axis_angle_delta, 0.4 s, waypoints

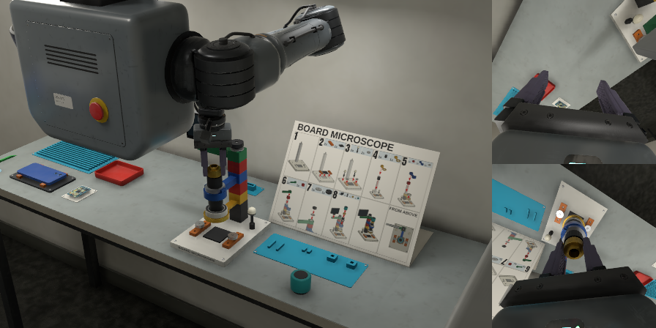R 323 6 213, 0 0 -100, -61 80 1, 35. L 454 276 237, 0 0 -100, -83 -55 0, 94. Base. Camera -789 -844 914, 74 50 -44, 55 -83 -2

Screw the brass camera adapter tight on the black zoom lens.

right position: 0.0 0.0 0.0; rotation: 0.00 0.00 1.00 46.7; gripper: 5.0
left position: 0.0 0.0 0.0
base: 0.0 0.0 0.0
